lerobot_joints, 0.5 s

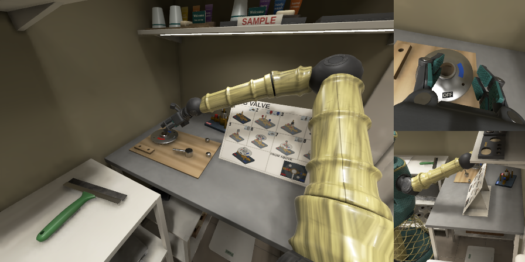R joints 139 51 31 108 88 20 35, 853 -294 83, 68 34 -65, 41 -91 -5, 74. Torso joints 463. Base. Head -30 31. Camera 128 -46 495, 74 -43 -52, -51 -86 0
{"j1.pos": 138.9, "j2.pos": 51.1, "j3.pos": 31.5, "j4.pos": 108.3, "j5.pos": 88.0, "j6.pos": 19.7, "j7.pos": 34.9, "grip.pos": 66, "t1.pos": 463.3, "forward.pos": 0.0, "left.pos": 0.0, "turn_left.pos": 0.0, "pan.pos": -30.4, "tilt.pos": 31.0}

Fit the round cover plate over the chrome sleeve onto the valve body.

{"j1.pos": 135.6, "j2.pos": 51.0, "j3.pos": 33.0, "j4.pos": 109.0, "j5.pos": 80.3, "j6.pos": 12.0, "j7.pos": 35.2, "grip.pos": 66, "t1.pos": 463.3, "forward.pos": 0.0, "left.pos": 0.0, "turn_left.pos": 0.0, "pan.pos": -30.4, "tilt.pos": 31.0}
